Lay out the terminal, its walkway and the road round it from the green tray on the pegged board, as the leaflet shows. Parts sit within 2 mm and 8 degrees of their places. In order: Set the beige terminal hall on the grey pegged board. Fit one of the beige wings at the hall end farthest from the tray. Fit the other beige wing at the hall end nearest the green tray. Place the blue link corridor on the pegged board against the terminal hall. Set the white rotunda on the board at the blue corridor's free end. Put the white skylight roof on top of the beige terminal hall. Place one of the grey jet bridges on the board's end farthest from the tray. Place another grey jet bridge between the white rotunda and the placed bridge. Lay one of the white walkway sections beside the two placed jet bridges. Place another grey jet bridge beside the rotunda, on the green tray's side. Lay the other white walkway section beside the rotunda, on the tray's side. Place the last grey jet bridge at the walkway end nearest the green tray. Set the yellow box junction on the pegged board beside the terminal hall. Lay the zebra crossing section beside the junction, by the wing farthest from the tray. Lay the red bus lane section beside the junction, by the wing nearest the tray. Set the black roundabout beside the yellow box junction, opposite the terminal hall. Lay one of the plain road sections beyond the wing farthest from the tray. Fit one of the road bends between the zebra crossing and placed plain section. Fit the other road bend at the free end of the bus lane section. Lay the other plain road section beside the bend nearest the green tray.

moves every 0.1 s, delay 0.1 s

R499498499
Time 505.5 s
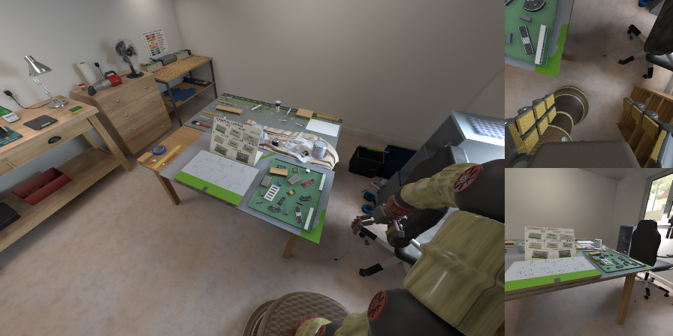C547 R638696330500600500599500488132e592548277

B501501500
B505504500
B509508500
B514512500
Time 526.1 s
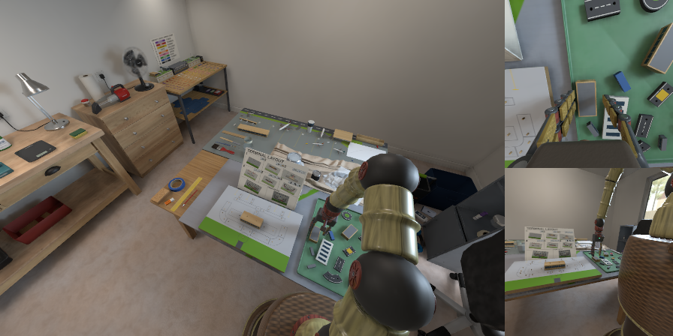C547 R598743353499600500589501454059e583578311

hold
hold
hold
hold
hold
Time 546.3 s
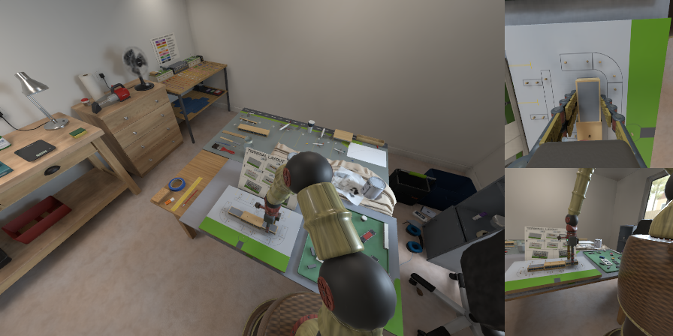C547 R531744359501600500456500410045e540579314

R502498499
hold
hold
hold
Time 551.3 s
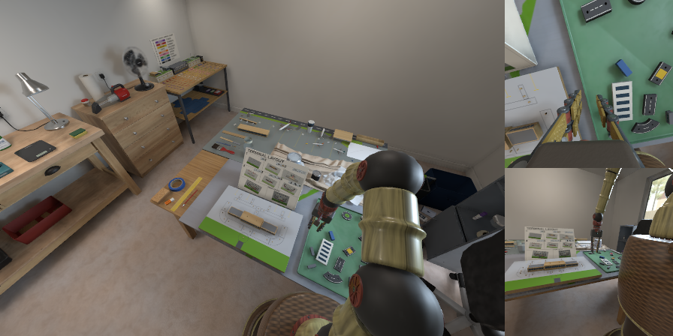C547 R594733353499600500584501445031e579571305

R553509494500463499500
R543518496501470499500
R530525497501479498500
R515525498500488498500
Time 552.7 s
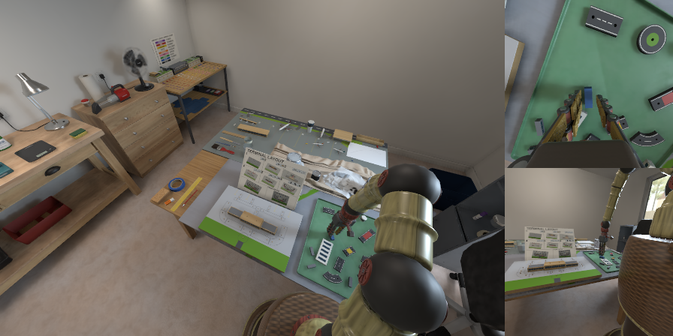C547 R620746351500600500600500504032e596583307

hold
hold
R499505499
R499511499
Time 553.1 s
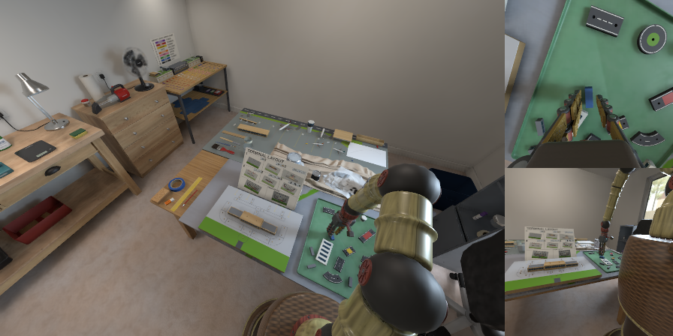C547 R620746351500600500600500504031e596583308

R499513499
R500509500
R499506500
R499504499
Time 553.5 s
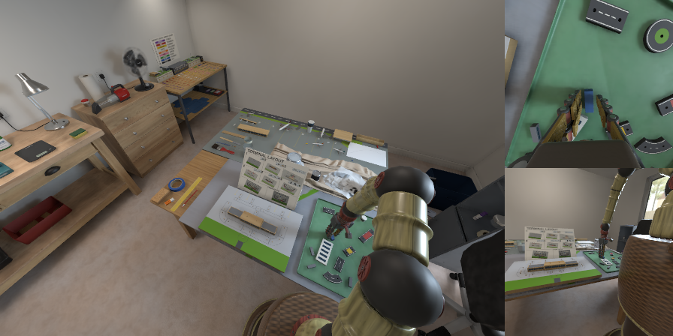C547 R620751351500600500600500504031e597587309

R499502499
hold
hold
R499498500500500500478
hold
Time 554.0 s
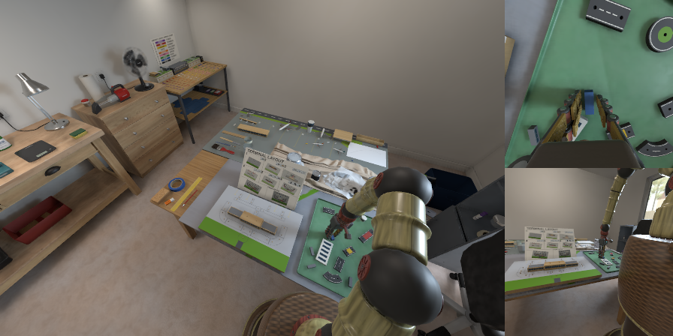C547 R619753351500600500600500504031e597588310

hold
hold
hold
hold
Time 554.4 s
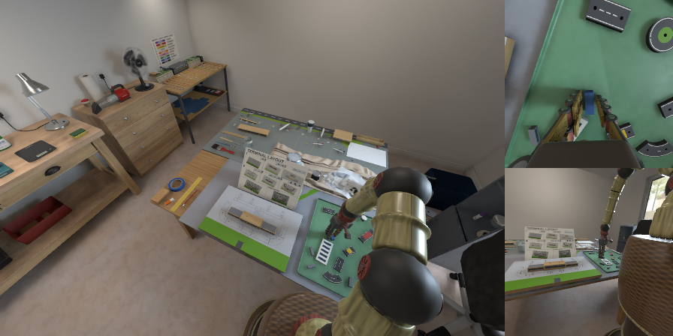C547 R619753351500600500600500504025e597588310

hold
hold
R500498499
hold
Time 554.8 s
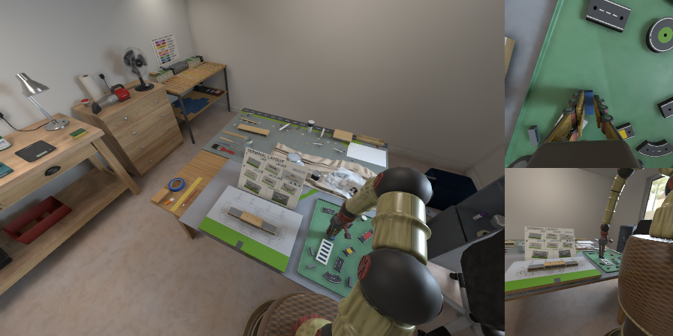C547 R619752351500600500600500504018e597588310

hold
R499498499
hold
R499496499
R499484499
R497470500
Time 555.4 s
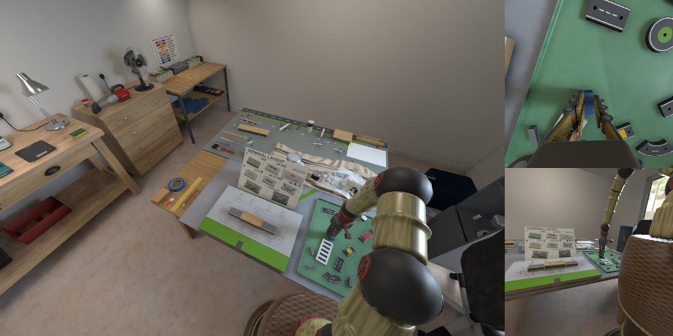C547 R620752351500600500600500504018e597588310

R489459503500502500500
R477457506500504500500
R464466511500506500500
R454479514499507501500
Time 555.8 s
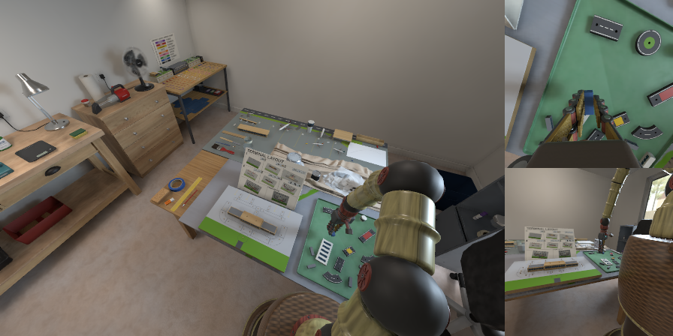C547 R615737352500600501600500501018e591576305

R447491515499507501500
R445496517500507501500
R445499516500507501500
R445499516501507501500
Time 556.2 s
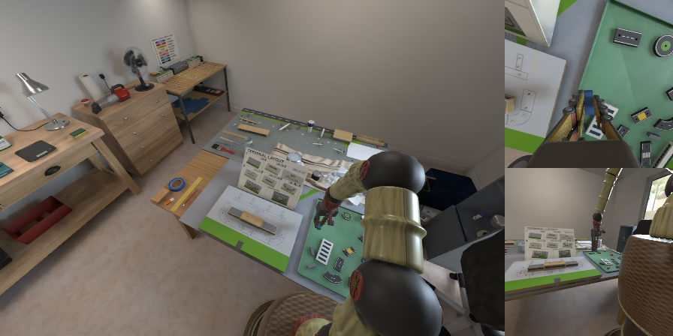C547 R595732359501600500600499491018e578572307

R445499516501507501500
R445499516500507501500
R445499517500507501500
R446499517500508501500
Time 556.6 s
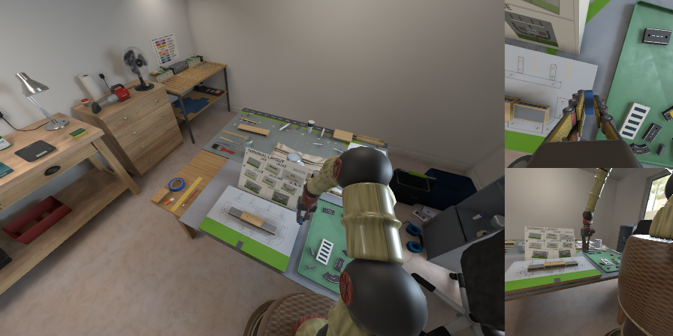C547 R572732366501600500598499480018e565573311

R446499517501508501500
R446500516501507501500
R446500516500507501500
R446499517500507502500
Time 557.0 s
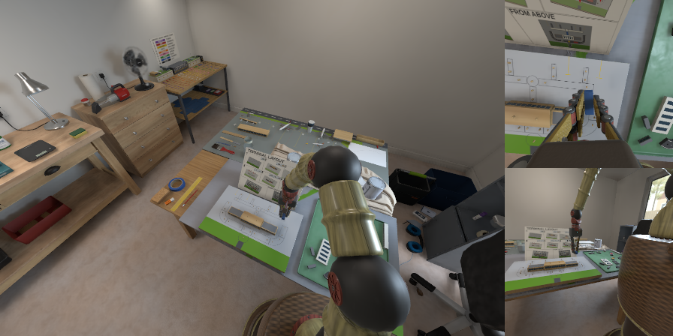C547 R549732373501600500595499469018e551575314

R446499517501507502500
R447500516501507501500
R450503515501506501500
R456508513500504501500
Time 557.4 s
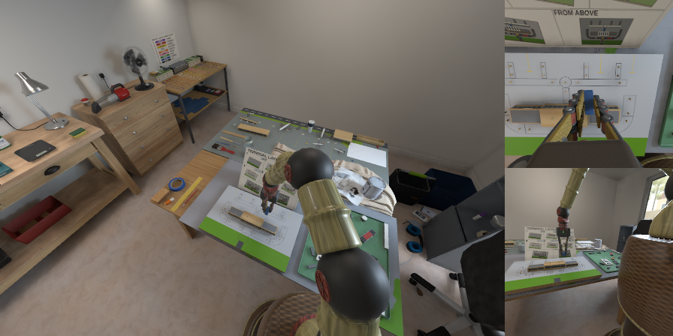C547 R526732381500600500592500460018e539579317

R471515508500502501500
R485521505
R496523501
R500520499
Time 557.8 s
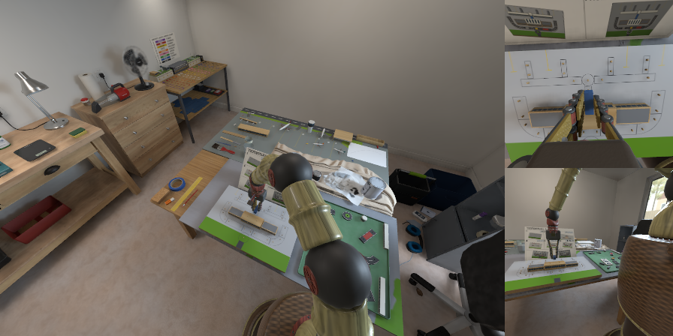C547 R513738385500600500590500456018e532587320

R501511499
R501503499
hold
hold
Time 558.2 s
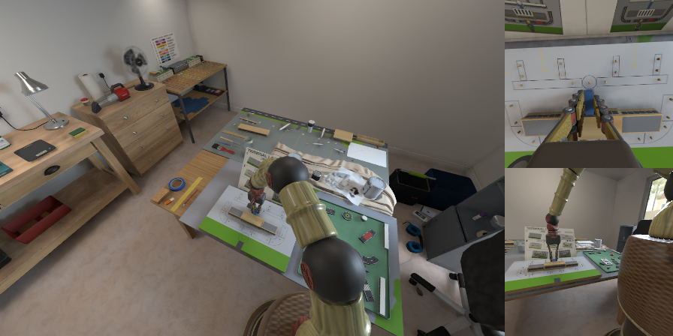C547 R512744385500600500590500456018e531591322

hold
hold
R502498499
hold
hold
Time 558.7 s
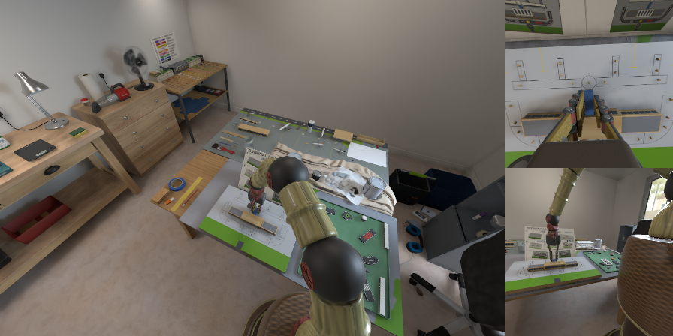C547 R513744385500600500590500456018e531591322

hold
R501499498
R501499497
R500500496
hold
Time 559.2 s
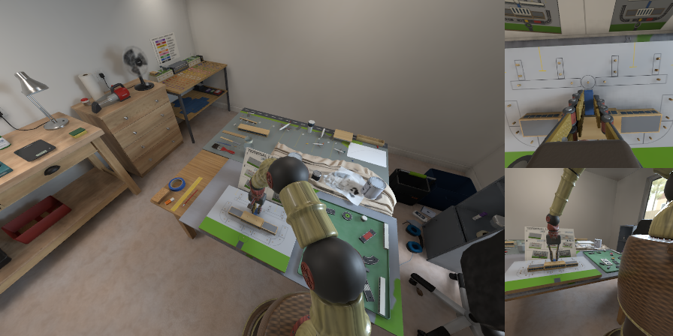C547 R513745385500600500590500456018e531591322

R500500498
R501501499
R501502499
R501502499
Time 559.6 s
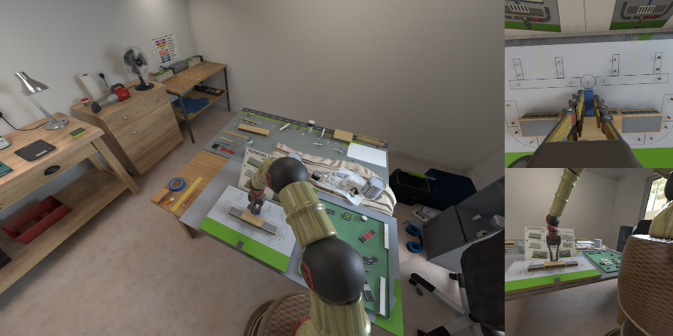C547 R512746384500600500590500456018e531592323

R501502499
R501501498
R501502499
R501502499
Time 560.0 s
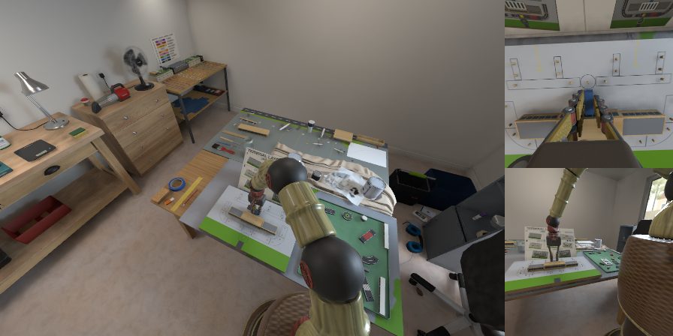C547 R513747384500600500590500456018e531593323

R501501499
hold
hold
R501499499500500500510
R501499499500500500508
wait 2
